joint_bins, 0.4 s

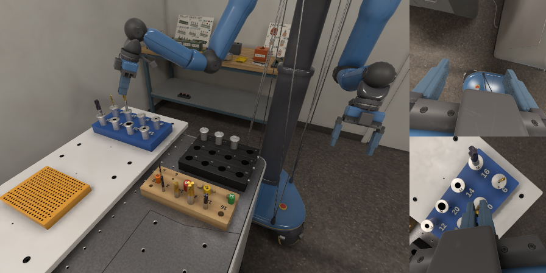R joints 40 23 100 0 -100 0, 497 -569 1086, 29 -25 -92, -65 -76 0, 9. L joints 6 -20 135 2 -93 -6, 377 240 1013, 37 0 -93, 1 -100 0, 94. Torso joints 808. Base. Camera 1068 40 1449, -73 -33 -60, -42 91 1

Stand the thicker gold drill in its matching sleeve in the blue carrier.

128 123 120 128 140 128 0 128 128 128 128 128 128 255 128 128 128 128
